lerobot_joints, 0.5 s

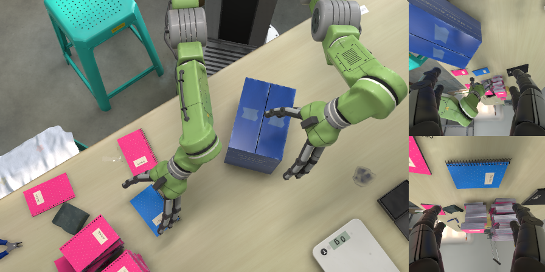R joints -18 55 10 36 117 92 120, 795 -115 109, 52 -42 -74, 63 78 0, 126, tips 18 -74 147, 18 74 147, -18 74 147, -18 -74 147. L joints 11 27 74 28 143 160 -38, 621 175 280, 21 -45 -87, 91 42 0, 126, tips 18 74 147, 18 -74 147, -18 -74 147, -18 74 147. Torso joints 548. Camera 926 32 1148, -31 -4 -95, -20 98 2
{"right_j1.pos": -17.9, "right_j2.pos": 54.9, "right_j3.pos": 9.8, "right_j4.pos": 36.0, "right_j5.pos": 117.4, "right_j6.pos": 92.1, "right_j7.pos": 120.4, "right_grip.pos": 100, "right_thumb_x.pos": 18.5, "right_thumb_y.pos": -73.9, "right_thumb_z.pos": 146.7, "right_index_x.pos": 18.4, "right_index_y.pos": 73.7, "right_index_z.pos": 146.7, "right_middle_x.pos": -18.4, "right_middle_y.pos": 73.7, "right_middle_z.pos": 146.7, "right_ring_x.pos": -18.4, "right_ring_y.pos": -73.7, "right_ring_z.pos": 146.7, "left_j1.pos": 10.7, "left_j2.pos": 27.3, "left_j3.pos": 74.4, "left_j4.pos": 27.7, "left_j5.pos": 142.7, "left_j6.pos": 159.7, "left_j7.pos": -37.7, "left_grip.pos": 100, "left_thumb_x.pos": 18.4, "left_thumb_y.pos": 74.0, "left_thumb_z.pos": 146.6, "left_index_x.pos": 18.4, "left_index_y.pos": -74.1, "left_index_z.pos": 146.5, "left_middle_x.pos": -18.4, "left_middle_y.pos": -74.1, "left_middle_z.pos": 146.5, "left_ring_x.pos": -18.4, "left_ring_y.pos": 74.1, "left_ring_z.pos": 146.5, "t1.pos": 547.8}

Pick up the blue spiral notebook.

{"right_j1.pos": -17.9, "right_j2.pos": 54.7, "right_j3.pos": 10.1, "right_j4.pos": 37.0, "right_j5.pos": 117.0, "right_j6.pos": 93.3, "right_j7.pos": 119.2, "right_grip.pos": 100, "right_thumb_x.pos": 18.5, "right_thumb_y.pos": -73.8, "right_thumb_z.pos": 146.7, "right_index_x.pos": 18.4, "right_index_y.pos": 73.6, "right_index_z.pos": 146.7, "right_middle_x.pos": -18.4, "right_middle_y.pos": 73.6, "right_middle_z.pos": 146.7, "right_ring_x.pos": -18.4, "right_ring_y.pos": -73.6, "right_ring_z.pos": 146.7, "left_j1.pos": 10.7, "left_j2.pos": 28.4, "left_j3.pos": 74.6, "left_j4.pos": 26.8, "left_j5.pos": 141.9, "left_j6.pos": 160.7, "left_j7.pos": -38.5, "left_grip.pos": 100, "left_thumb_x.pos": 18.4, "left_thumb_y.pos": 74.0, "left_thumb_z.pos": 146.6, "left_index_x.pos": 18.4, "left_index_y.pos": -74.1, "left_index_z.pos": 146.5, "left_middle_x.pos": -18.4, "left_middle_y.pos": -74.1, "left_middle_z.pos": 146.5, "left_ring_x.pos": -18.4, "left_ring_y.pos": 74.1, "left_ring_z.pos": 146.5, "t1.pos": 514.2}
